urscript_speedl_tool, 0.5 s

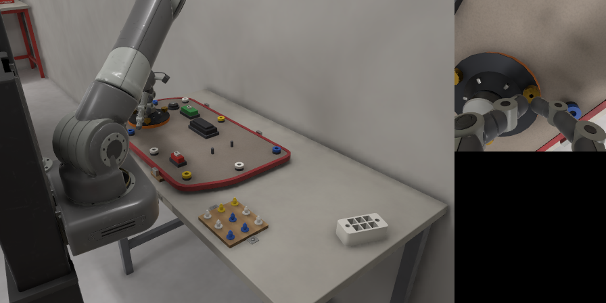R -311 564 1335, -2 100 9, -26 9 -96, 2, tips 0 -15 175, 30 123 158, 0 11 177, -30 121 160. Base. Camera 1516, -1 48 87, 100 2 0

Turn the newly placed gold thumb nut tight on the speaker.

speedl(in_tool([0.001, 0.004, 0.029, 0.00, 0.00, 1.11]), a=5)
rq_move(244)
set_thumb([0.000, 0.000, 0.000])
set_index([0.000, 0.000, 0.000])
set_middle([0.000, 0.002, 0.002])
set_ring([0.000, 0.000, 0.000])
set_base([0.000, 0.000, 0.000])
